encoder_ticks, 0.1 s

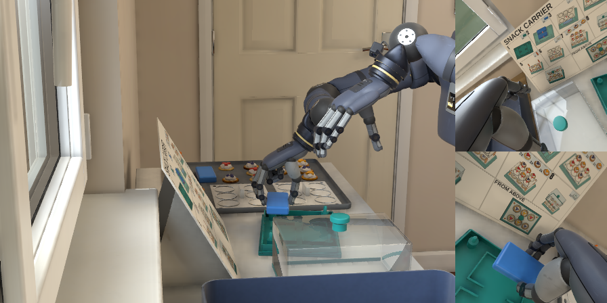R joints 72 4 -79 82 33 -96 86, 590 51 866, 1 0 -100, 96 -27 1, 44, tips 15 17 124, 24 76 125, 6 76 125, -10 43 56, -22 42 51. L joints 94 69 -73 111 74 -82 42, 534 321 1052, 0 0 -100, -100 0 0, 96, tips 15 12 123, 21 -106 124, 4 -106 125, -13 -107 122, -28 -104 102. Torso joints 627. Base. Camera 1061 1617 1411, -21 -94 -26, -98 22 0
2867,2092,1155,2979,2422,955,3031,44,15,17,124,24,76,125,6,76,125,-10,43,56,-22,42,51,3117,2829,1223,3313,2893,1117,2525,96,15,12,123,21,-106,124,4,-106,125,-13,-107,122,-28,-104,102,627,0,0,2048

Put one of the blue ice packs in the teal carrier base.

2834,2067,1134,2956,2394,967,3063,29,19,58,110,22,54,120,5,55,118,-11,44,55,-21,41,51,3117,2828,1223,3314,2892,1118,2526,96,15,12,123,21,-106,124,4,-106,125,-13,-107,122,-28,-104,102,627,0,0,2048
